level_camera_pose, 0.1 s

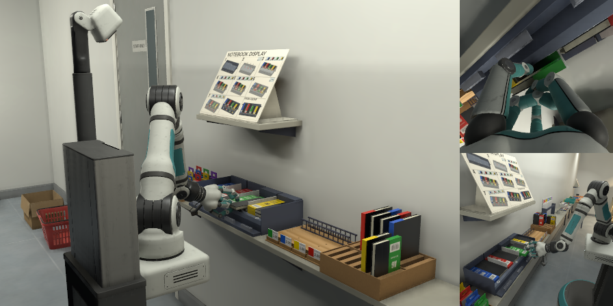R -1 555 1837, 76 41 51, 33 -91 24, 37, tips 0 -22 145, -15 4 116, 17 23 146, -17 23 146, 20 8 90. Base. Camera 637, 0 19 98, 100 2 0
R500639709576541551533409524037t500500500i500500500m500500500r500500500l500500500 B500500500

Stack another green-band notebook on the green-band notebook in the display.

R499639708576541551533409524038t500498501i497502496m499499500r501499499l500499504
